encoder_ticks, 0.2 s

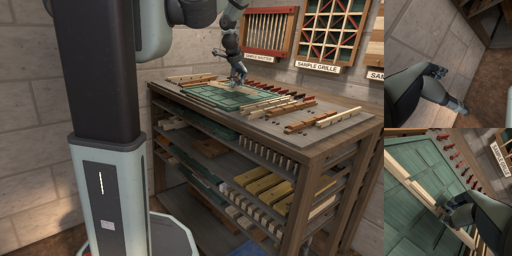R joints 130 32 16 121 44 15 22, 431 -315 896, -17 12 -98, 73 -65 -21, 5, tips 12 30 104, 20 48 106, 5 48 105, -8 36 47. L joints 25 1 9 54 35 67 43, 156 257 491, 7 3 -100, -90 -42 -8, 81, tips 13 10 103, 18 -89 104, 3 -89 105, -11 -90 102. Torso joints 767. Base. Camera -657 -379 1150, 89 21 -40, 24 -97 3
3522,2414,2235,3421,2543,2219,2294,5,12,30,104,20,48,106,5,48,105,-8,36,47,2329,2057,2151,2665,2443,2805,2535,81,13,10,103,18,-89,104,3,-89,105,-11,-90,102,767,0,0,2048

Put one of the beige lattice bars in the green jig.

3518,2415,2235,3417,2541,2221,2295,0,14,43,100,18,40,103,4,42,102,-8,36,47,2329,2057,2151,2666,2443,2805,2535,81,13,10,103,18,-89,104,3,-89,105,-11,-90,102,767,0,0,2048
